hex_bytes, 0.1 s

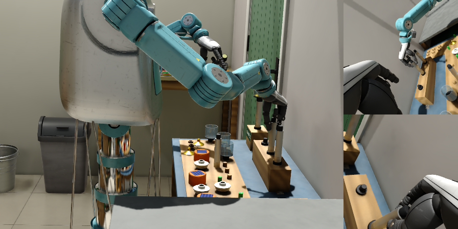R 351 473 1661, 0 100 0, 85 0 52, 8, tips 17 30 124, 15 61 125, 7 45 62. L 168 341 1949, 17 97 -20, -62 26 74, 72, tips 15 12 123, 15 -105 124, 6 -44 74. Base. Camera 1404, 1 26 97, 100 -3 0

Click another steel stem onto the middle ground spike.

8048047F5800800800E6B8008008007FF80D802800800800800800800800800800406800800800800800800800800800800800800
